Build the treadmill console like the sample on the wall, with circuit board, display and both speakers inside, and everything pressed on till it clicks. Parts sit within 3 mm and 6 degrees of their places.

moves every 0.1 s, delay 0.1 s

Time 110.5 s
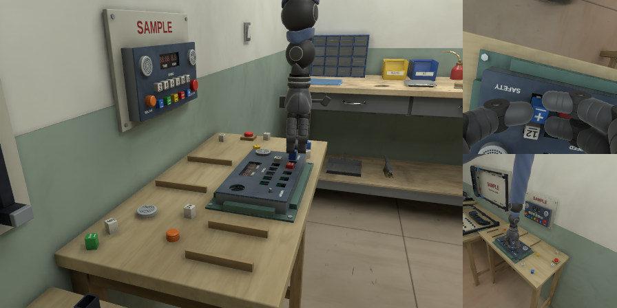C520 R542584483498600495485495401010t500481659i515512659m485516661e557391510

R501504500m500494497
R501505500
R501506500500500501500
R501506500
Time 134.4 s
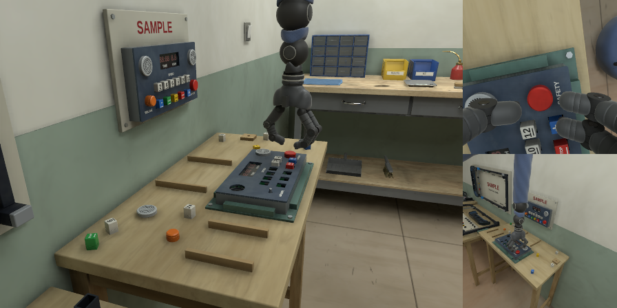C520 R540583495499600501583501444038t500469658i515529660m485529660e553388502

R509492515500494500500t500506500i500495500
R515494527500489499500i500495500m500495500
R522497539499485499500i500495500m500495500
R525499547499482499500t500502500
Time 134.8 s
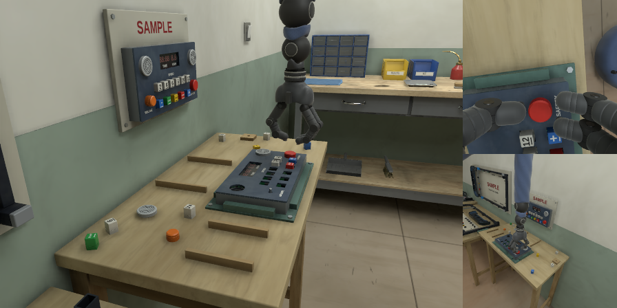C520 R545581504500600502589500455028t500475658i515525660m485525660e556385502

R526499551499481499500
R527501551499481499500t500500499
R526504549499481499500t500504498i500495498m500496499
R524513544499483499500t500500499i500498500m500499500
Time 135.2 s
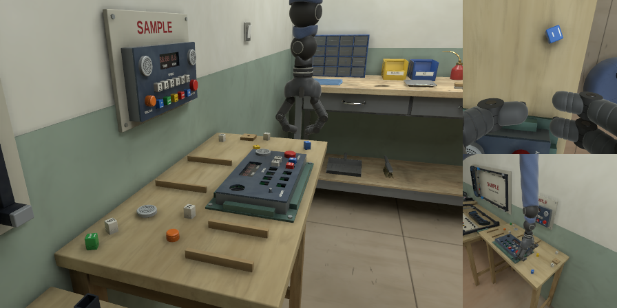C520 R554581524502600500598498478023t500476658i515522660m485522660e556387504

R519522535500486499500t500505498i500495498m500495498
R512524520500492500500t500499502i500502501m500502501
R504519507500497500500t500499502m500502501
R502510501
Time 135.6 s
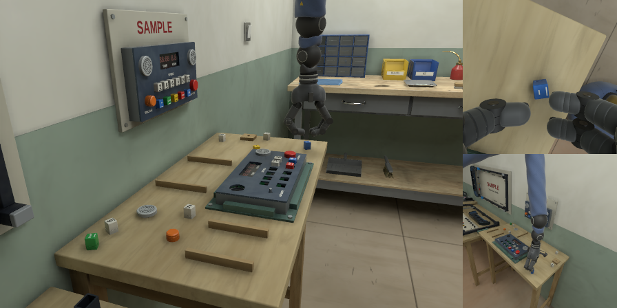C520 R563590539503600499600497499017t500479657i515518659m485519659e551398509

hold
hold
hold
hold
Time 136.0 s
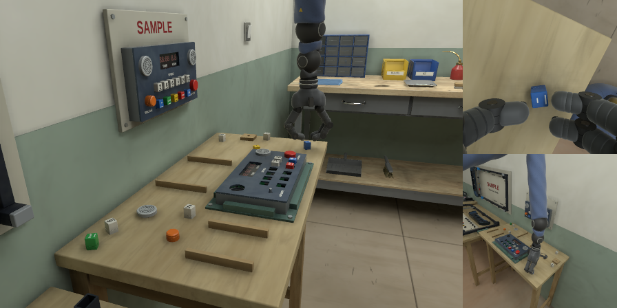C520 R563593539504600500600496500022t500477659i515521660m485521660e550401510

hold
hold
R500499499
R500499499
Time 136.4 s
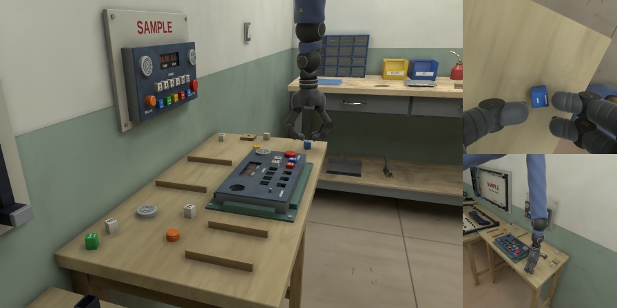C520 R563593540504600500600496500022t500477659i515521660m485521660e550401510

hold
hold
R501502498
R502506497
R502507498
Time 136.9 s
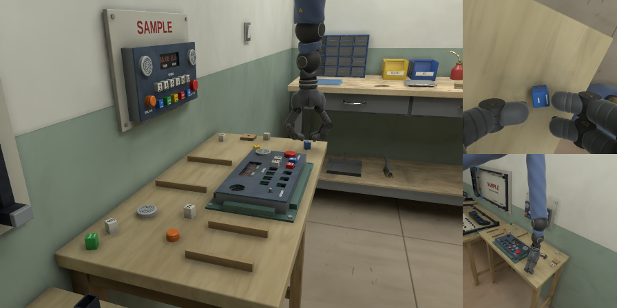C520 R563593539504600500600496500022t500477659i515521660m485521660e550401510

R501505500
R501502500
R501500499
hold
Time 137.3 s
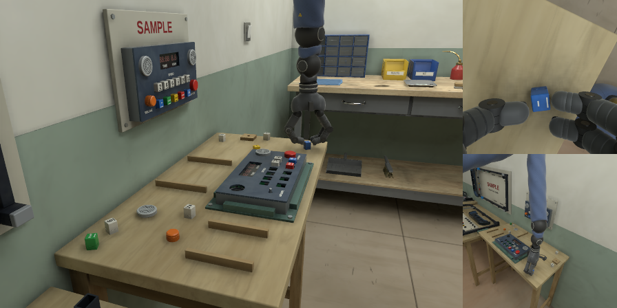C520 R563596539504600500600496500022t500477659i515521660m485521660e549404511

hold
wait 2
Rt500506500i500495500m500495500
hold
Ri500495500m500495500
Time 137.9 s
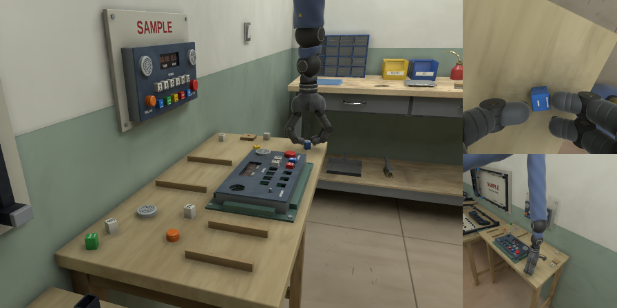C520 R563596539504600500600496500015t500481659i515518660m485518660e549404511

Rt500503500i500496500m500496500
Rt500499499i500499499m500500499
Rt500501498i500498498m500499499
hold
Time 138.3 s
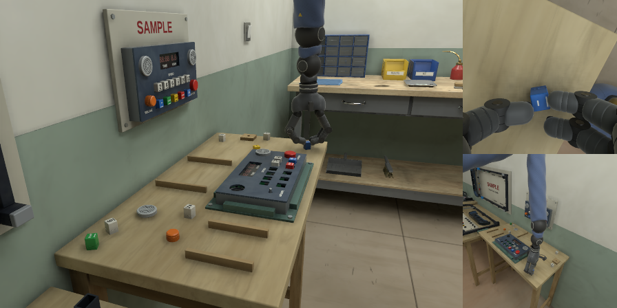C520 R563596539504600500600496500013t500481659i515517660m485516659e549404511

Rt500503498i500497499m500498499
Rt500503499m500498500
hold
hold
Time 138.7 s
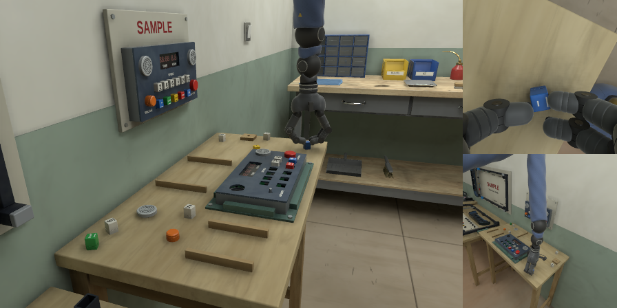C520 R563596539504600500600496500011t500482658i515517660m485514659e549404511

Ri500496499
hold
hold
R501498500
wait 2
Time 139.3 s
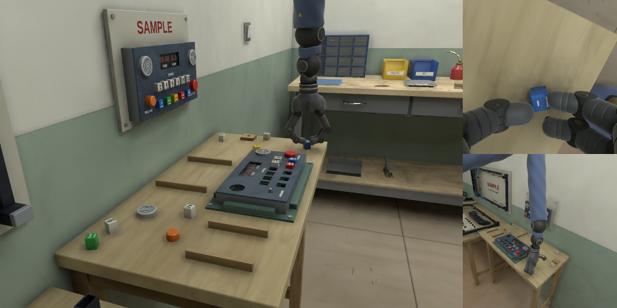C520 R563596539504600500600496500011t500482658i515517661m485514659e549404511

R501499499
R501497499
R501489499
R500479497
R497468487500501500500
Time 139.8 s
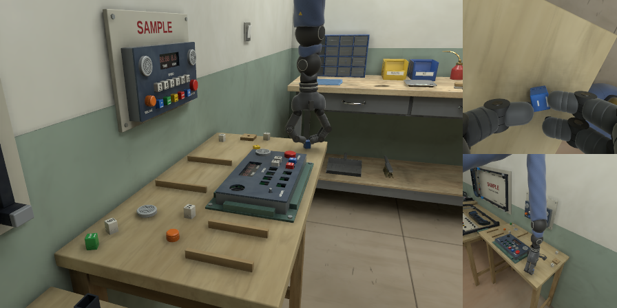C520 R563593539504600500600496500011t500482658i515517661m485514659e551399509

R492462476500503500500
R486470462500506500500
R482483450500508499500
R479493444500508499500
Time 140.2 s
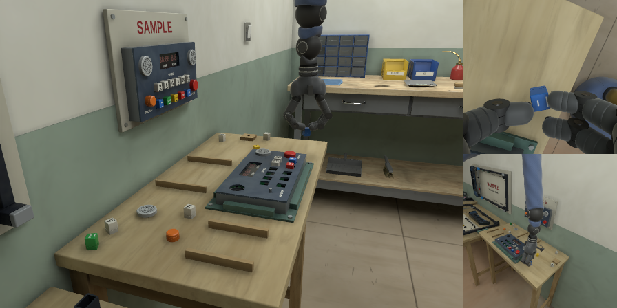C520 R558580525503600500600497493011t500482658i515517661m485514659e556385502

R478498444500508499500
R479499444500509499500
R479498444500509500500
R480498444500509500500
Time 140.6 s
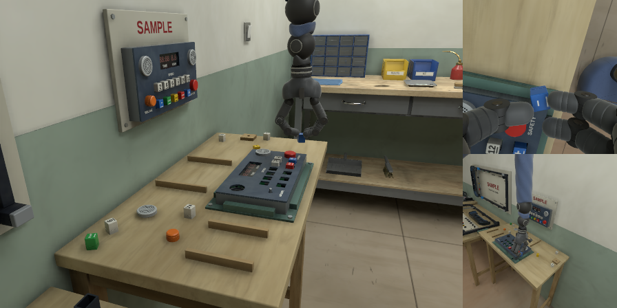C520 R549579503504600500598496482011t500482658i515517661m485514659e555383498

R480498444500509500500
R479498444500508500500
R479499445500508500500t500503499i500495498
R479499445500508500500e484516493
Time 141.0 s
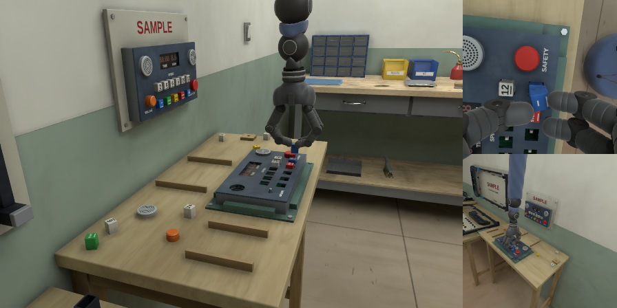C520 R538579475504600500594496467011t500482658i515517661m485514659e550387495

R479499445500508500500e482518492
R481501447500508500500e482522495
R484504453500508500500e482526497
R489508468500505500500
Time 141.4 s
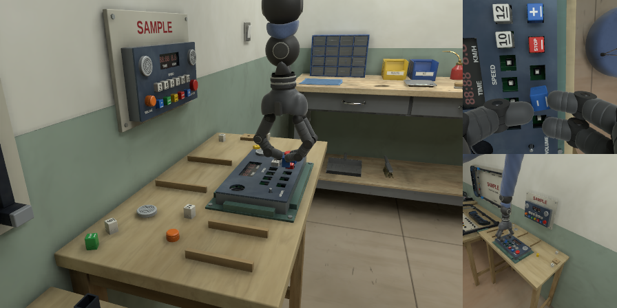C520 R528580451505600500589496455011t500482659i515517660m485514659e542395492

R494510481499503500500
R498506492
hold
hold
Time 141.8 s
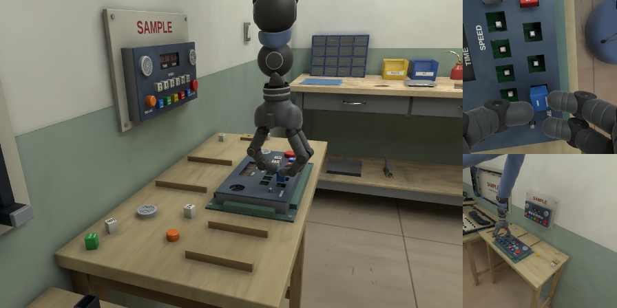C520 R525584444505600499587495451011t500482659i515517660m485514659e539400492

hold
R502499500
hold
hold
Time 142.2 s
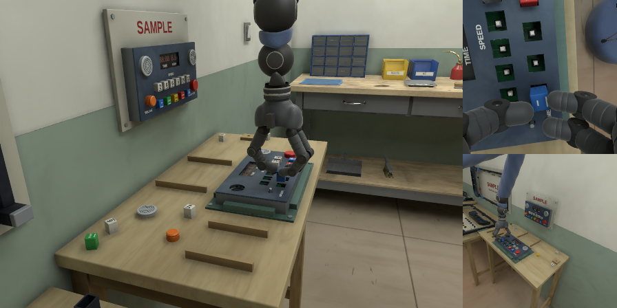C520 R525584443505600499587495452011t500482659i515517660m485514659e539400492

R502499501
hold
hold
hold
R501501499500503502500
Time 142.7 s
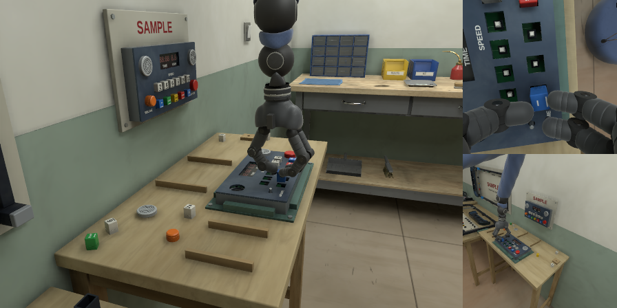C520 R526584444505600499587495452011t500482659i515517660m485514659e539400492

R501504498499506503500
R501504499499504502500
R501502500
R501501500
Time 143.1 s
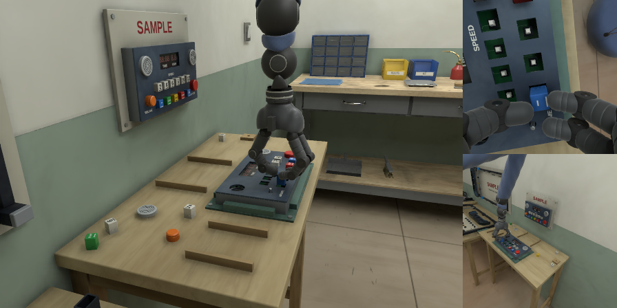C520 R525586443502600498585497447011t500482659i515517660m485514659e539402493

R501501500
R502503500
R502505500
R501506501
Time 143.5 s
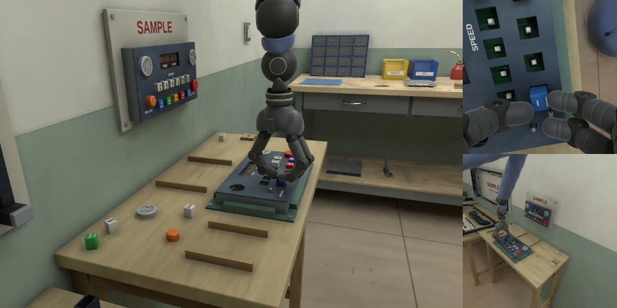C520 R525588443502600498585497447011t500482659i515517660m485514659e538404494

R501505501
R502502500
hold
hold
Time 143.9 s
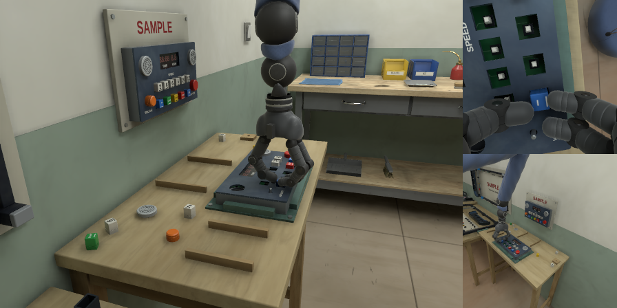C520 R525590443502600498585497447011t500482659i515517661m485514659e537406494

hold
R501499500
hold
R501498500
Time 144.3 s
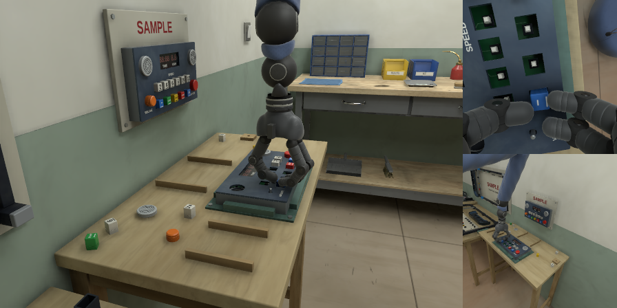C520 R525590443502600498585497447011t500482659i515517661m485514659e537406494

hold
hold
R501499500t500502499i500496498
Rt500501500i500499500
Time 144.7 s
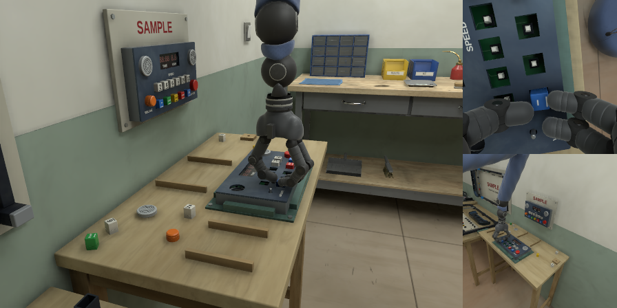C520 R525590443502600498585497447011t500482659i515517661m485514659e537406494

R501495500t500499500i500501500m500501500
R503491500499500499500t500498500i500502500m500503500
R513490497496500493500t500496500i500504500m500504500
R521493496493500487500t500495500i500505500m500506501
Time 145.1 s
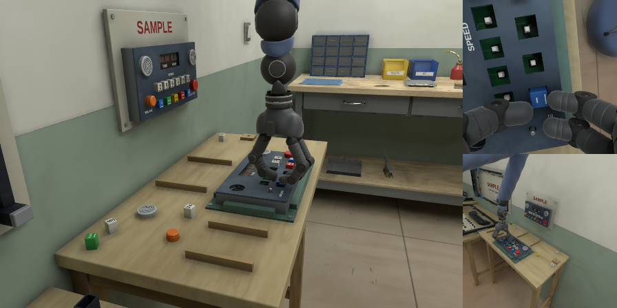C520 R526588443504600496585494447013t500481659i515518661m485515659e538405494

R515500497494500490500t500497500i500503500m500505501
R506508499
R502511500m500502500
R501510501500500499500
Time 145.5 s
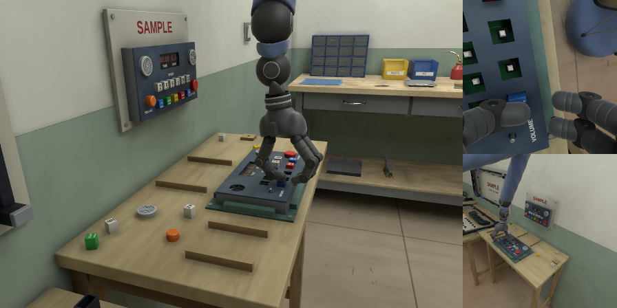C520 R531589441515598490583482448019t500480656i515521661m485520660e538406496

R503510500t500497503
Rt500495505
Rt500494506
Rt500494507
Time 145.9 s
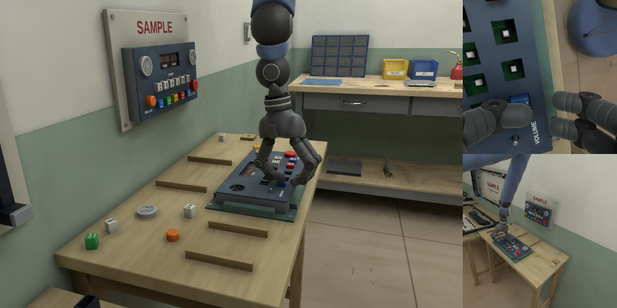C520 R531590442514599491583483448018t500480654i515521661m485521660e538407497

R504506499t500488507i500504499m500505500
R504498499t500477509i500513499m500513500e499500498
R500490499t500474509
R481486498500500500500t500474507i500509500
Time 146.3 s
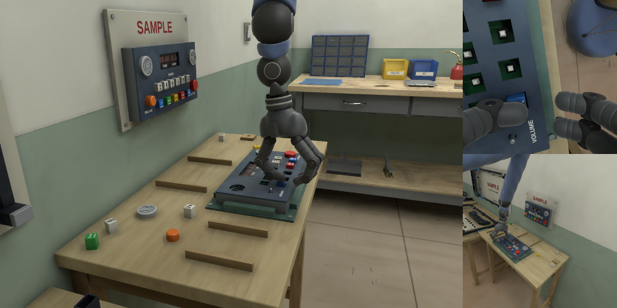C520 R531588441515598490583482448041t500467660i515530660m485530660e539404495

R462486495501499501500t500482504
R452490493501499502500t500501498
R446495491501499503500t500510496
R444498491502499504500t500512495e486517490
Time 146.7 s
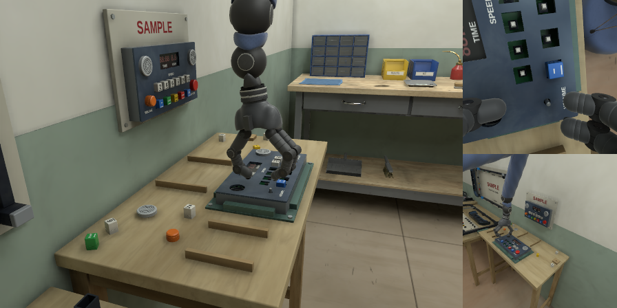C520 R510584438513599492584485449055t500456662i515534660m485534660e537406494

R444499491502499504500t500508497e485518488
R444498491502499504500
R444498492502499504500
R444498492502499505500
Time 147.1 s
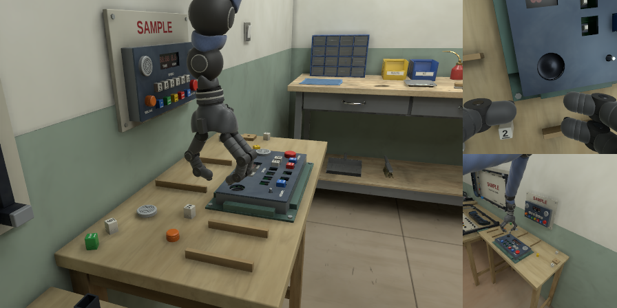C520 R484584434508600495586491450047t500464659i515534660m485534660e531413488

R446499492502499505500
R451500493502500504500
R458501494502500504500
R463504495
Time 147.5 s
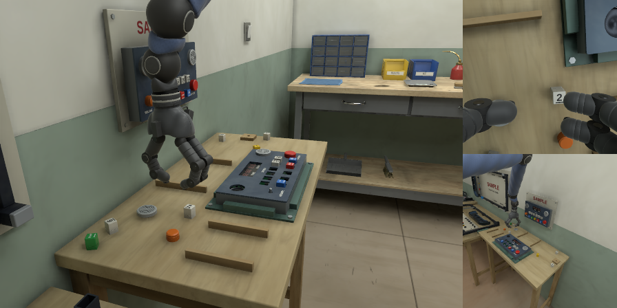C520 R461585431504600498587496450047t500464659i515534660m485534660e525421481

R470510496501499503500
R476517497501499503500e487530487
R480519497e489534493
R489519499500500502500e491528493
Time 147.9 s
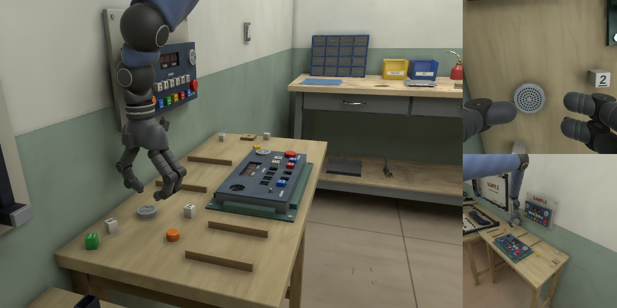C520 R449592429501600500587499451047t500464659i515534660m485534660e520432475

R497516500
R501507500
hold
hold
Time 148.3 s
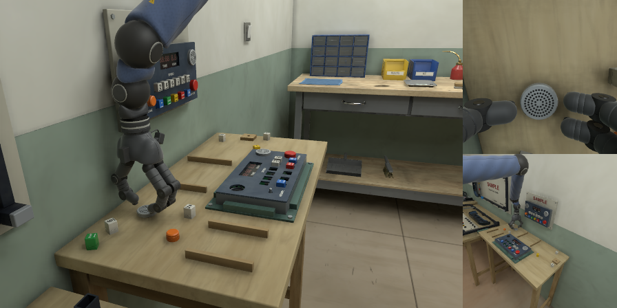C520 R448597429500600500587500451047t500464659i515534660m485534660e519435475

hold
hold
hold
R502497501
hold
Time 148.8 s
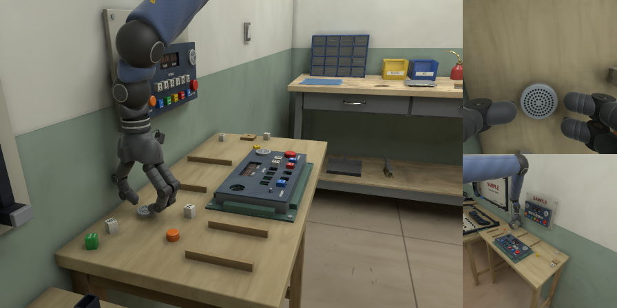C520 R448597429500600500587500451047t500464659i515534660m485534660e519435475

hold
R502497500
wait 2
R502491501
R503481501
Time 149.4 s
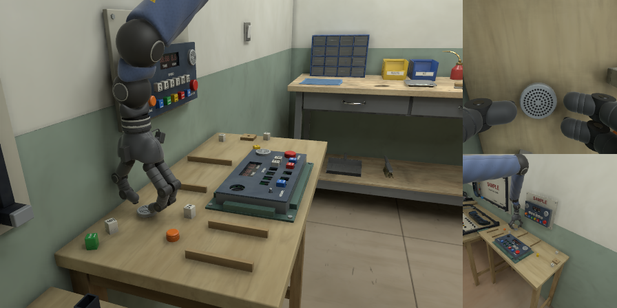C520 R448596429500600500587500451047t500464659i515534660m485534660e520435475

R507475503500501500500e504486502
R512473508500502500500e506476499
R514472510500502500500e507471496
R518474512501503500500e508468493
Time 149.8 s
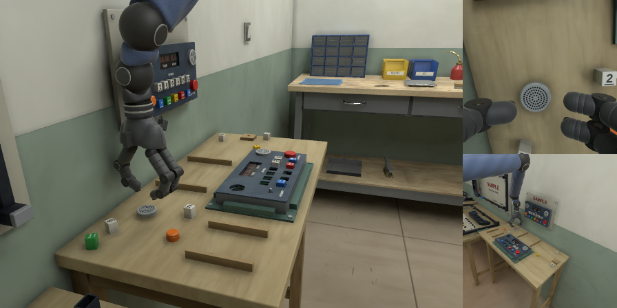C520 R451586431500600499586500450047t500464659i515534660m485534660e524423478

R528479520501504499500e511462491
R538484529500506499500e514458491
R543488534500507500500e516467504
R543492534500507500500e515480516
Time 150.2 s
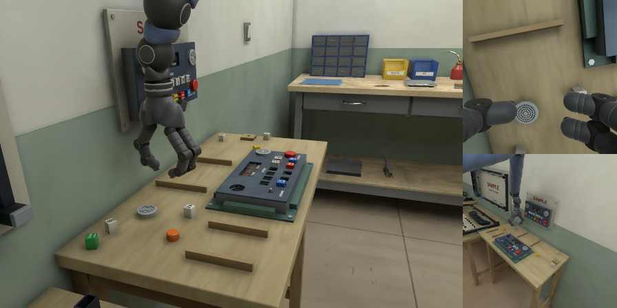C520 R464578442499600500582501443047t500464659i515534660m485534660e531403477

R535496527500506499500e511491516
R523497518500504499500
R512498508
hold
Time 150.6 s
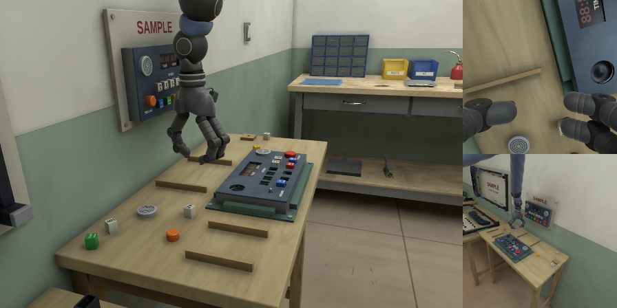C520 R476576452499600500578500437047t500464659i515534660m485534660e536399482

hold
hold
R494498495
R484499488
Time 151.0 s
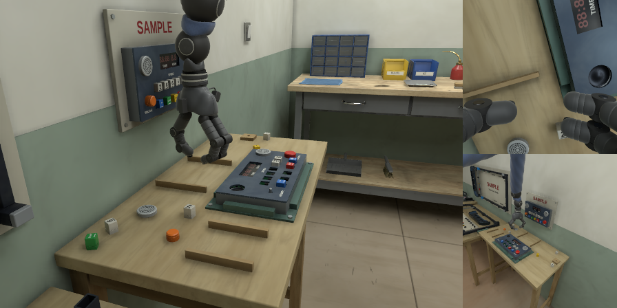C520 R477576452500600500578500437047t500464659i515534660m485534660e535399482

R472502479
R462504472
R462506471
R467508475
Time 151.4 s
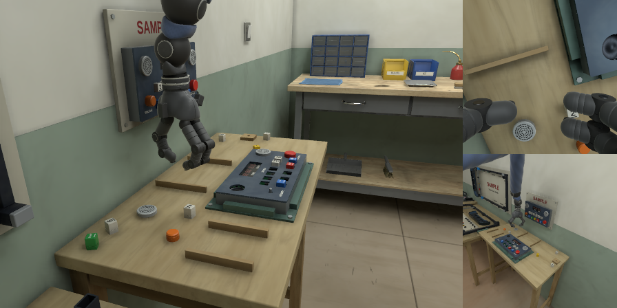C520 R462578441500600500578500437047t500464659i515534660m485534660e528409476

R471510479e482537491
R479516484e484544502
R486522489e486546505
R489525492e487544500
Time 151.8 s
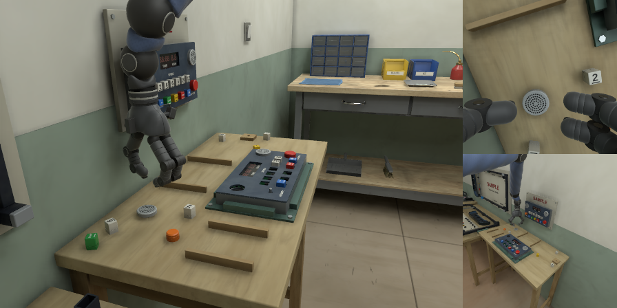C520 R450585432501600500578500437047t500464659i515534660m485534660e522425475

R492523494e490534496
R497520497e492525493
R501512499
hold
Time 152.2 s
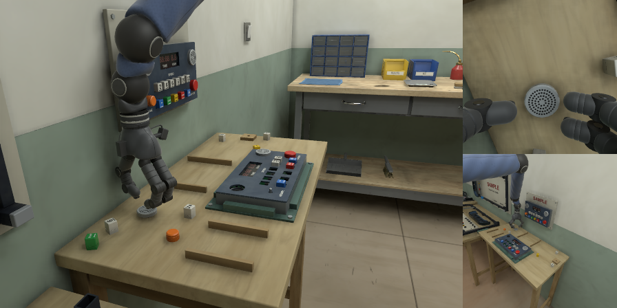C520 R447596430501600500578500437047t500464659i515534660m485534660e519434474

hold
hold
R502502499
R502505498
